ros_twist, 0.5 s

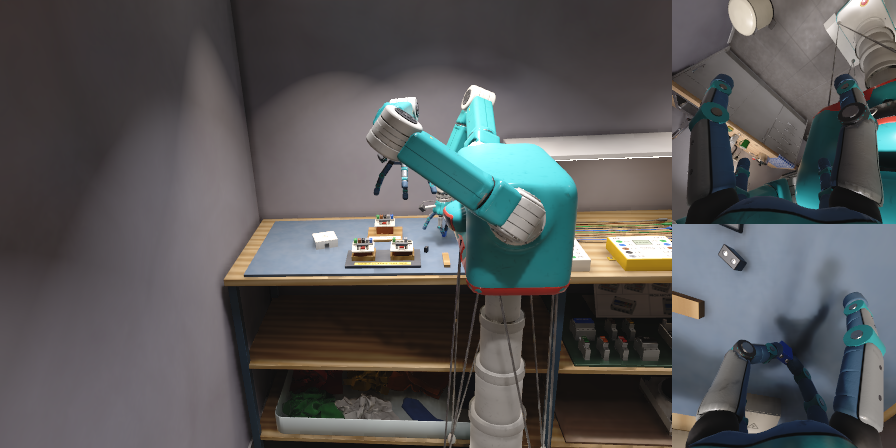R 126 -527 63, 0 1 -100, -45 -90 -1, 11, tips 0 -11 121, 80 0 120, 0 13 122, -81 0 120. L 271 60 426, 1 50 -87, -1 -87 -50, 126, tips 0 73 123, 73 0 123, 0 -73 123, -73 0 123. Base. Camera 272 1370 864, 13 -92 -37, -99 -11 -7

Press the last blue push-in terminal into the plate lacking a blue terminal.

right_twist: {linear: {x: 0.170, y: 0.145, z: 0.070}, angular: {x: 0.00, y: 0.01, z: 0.65}}
right_gripper: {position: 0.000}
right_thumb: {thumb_x: 0.000, thumb_y: 0.000, thumb_z: 0.000}
right_index: {index_x: -0.004, index_y: 0.000, index_z: 0.003}
right_middle: {middle_x: 0.000, middle_y: 0.000, middle_z: 0.000}
right_ring: {ring_x: 0.008, ring_y: 0.000, ring_z: 0.004}
left_twist: {linear: {x: 0.000, y: 0.000, z: 0.000}, angular: {x: 0.00, y: 0.00, z: 0.00}}
left_gripper: {position: 0.126}
left_thumb: {thumb_x: 0.000, thumb_y: 0.000, thumb_z: 0.000}
left_index: {index_x: 0.000, index_y: 0.000, index_z: 0.000}
left_middle: {middle_x: 0.000, middle_y: 0.000, middle_z: 0.000}
left_ring: {ring_x: 0.000, ring_y: 0.000, ring_z: 0.000}
cmd_vel: {linear: {x: 0.000, y: 0.000}, angular: {z: 0.000}}
